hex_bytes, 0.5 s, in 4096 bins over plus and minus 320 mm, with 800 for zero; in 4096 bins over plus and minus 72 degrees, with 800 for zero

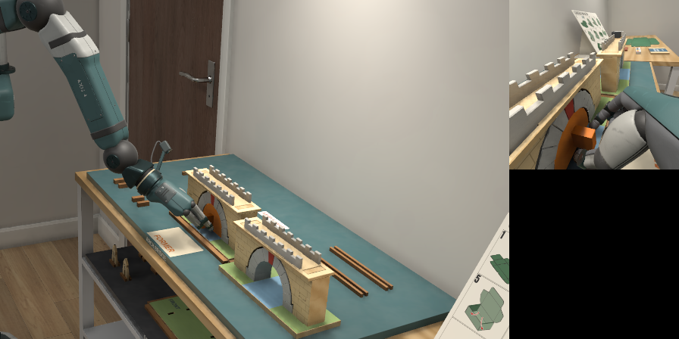R -66 677 1469, 61 71 35, 50 0 -86, 20, tips 15 22 124, 15 71 125, 6 43 74. Base. Camera 732, 2 35 94, 100 -7 0

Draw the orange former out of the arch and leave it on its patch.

8017FE8318088007FBCC180080D8007FF7F07FF800800800800800800
